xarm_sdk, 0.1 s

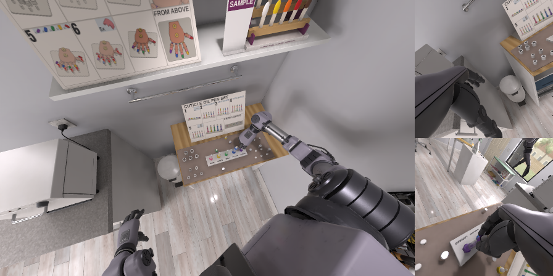R 298 -421 121, 0 -1 -100, -10 99 -1, 10, tips 15 34 124, 22 59 125, 5 59 126, -11 40 60, -27 37 54. L 301 260 230, 0 0 -100, -97 26 0, 96, tips 15 12 123, 26 -105 124, 5 -106 125, -16 -106 122, -40 -102 103. Base. Camera 206 -37 960, 31 -25 -92, -63 -78 0
right.set_servo_cartesian([297.6, -420.7, 121.3, -179.7, -0.2, -174.1])
right.set_gripper_position(91)
right.move_thumb(15.3, 33.8, 124.4)
right.move_index(21.5, 59.0, 124.8)
right.move_middle(5.0, 59.2, 126.0)
right.move_ring(-11.4, 40.2, 60.2)
right.move_little(-27.1, 37.4, 54.4)
left.set_servo_cartesian([300.6, 259.6, 229.6, -180.0, -0.2, -104.9])
left.set_gripper_position(850)
left.move_thumb(15.0, 12.0, 123.1)
left.move_index(25.9, -105.4, 124.4)
left.move_middle(5.0, -106.2, 125.3)
left.move_ring(-16.1, -106.3, 121.7)
left.move_little(-39.7, -102.0, 103.2)
base.move(0.0, 0.0, 0.0)

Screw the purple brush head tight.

right.set_servo_cartesian([296.9, -419.9, 121.3, -180.1, 0.0, -204.6])
right.set_gripper_position(0)
right.move_thumb(16.3, 50.8, 119.4)
right.move_index(20.5, 52.1, 122.9)
right.move_middle(5.0, 49.4, 122.1)
right.move_ring(-11.4, 41.2, 57.2)
right.move_little(-27.1, 38.4, 53.0)
left.set_servo_cartesian([300.2, 259.8, 229.6, -180.0, -0.1, -104.9])
left.move_thumb(15.0, 11.9, 123.1)
